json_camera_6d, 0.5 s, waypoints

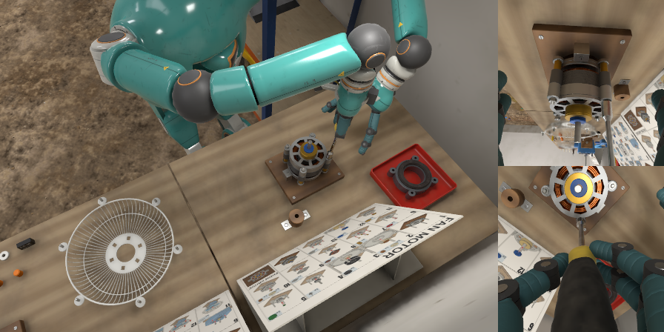R 205 -88 815, 4 47 88, 30 -85 44, 15, tips 0 -17 145, 12 15 146, -12 16 146. L 249 -99 946, -48 64 60, 49 76 -43, 126, tips 0 75 146, 12 -74 147, -12 -74 147. Base. Camera 930, -3 -47 -88
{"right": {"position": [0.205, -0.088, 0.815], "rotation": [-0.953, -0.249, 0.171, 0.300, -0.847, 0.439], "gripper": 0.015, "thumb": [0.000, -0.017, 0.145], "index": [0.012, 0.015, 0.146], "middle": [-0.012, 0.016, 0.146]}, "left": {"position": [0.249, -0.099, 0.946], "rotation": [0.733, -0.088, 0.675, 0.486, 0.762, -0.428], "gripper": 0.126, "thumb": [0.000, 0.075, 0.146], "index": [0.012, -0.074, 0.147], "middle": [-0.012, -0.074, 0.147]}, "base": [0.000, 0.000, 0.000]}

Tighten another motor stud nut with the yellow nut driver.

{"right": {"position": [0.200, -0.085, 0.813], "rotation": [-0.086, -0.877, 0.473, 0.996, -0.092, 0.010], "gripper": 0.000, "thumb": [0.000, 0.002, 0.136], "index": [0.012, -0.001, 0.139], "middle": [-0.012, 0.000, 0.139]}, "left": {"position": [0.249, -0.099, 0.946], "rotation": [0.733, -0.088, 0.675, 0.486, 0.762, -0.428], "gripper": 0.126, "thumb": [0.000, 0.076, 0.146], "index": [0.012, -0.073, 0.146], "middle": [-0.012, -0.073, 0.147]}, "base": [0.000, 0.000, 0.000]}
